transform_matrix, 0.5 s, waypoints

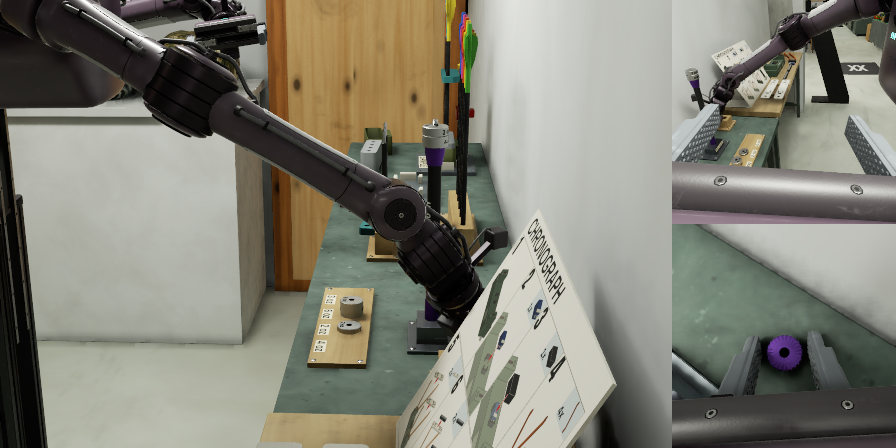R 704 -302 17, 51 36 -78, 57 -82 0, 40. L 297 156 382, 9 -99 -7, -99 -8 -14, 110. Base. Camera 478 -1564 583, 0 96 -29, 100 0 -1
right matrix: 0.641 0.570 0.514 0.704 0.441 -0.821 0.361 -0.302 0.628 -0.005 -0.778 0.017; gripper: 0.040
left matrix: -0.131 -0.987 0.094 0.297 -0.084 -0.083 -0.993 0.156 0.988 -0.138 -0.072 0.382; gripper: 0.110
base: 0.000 0.000 0.000

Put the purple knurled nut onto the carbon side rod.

right matrix: 0.641 0.569 0.515 0.703 0.440 -0.822 0.360 -0.302 0.629 -0.004 -0.777 0.016; gripper: 0.000
left matrix: -0.132 -0.987 0.093 0.296 -0.084 -0.083 -0.993 0.156 0.988 -0.139 -0.072 0.382
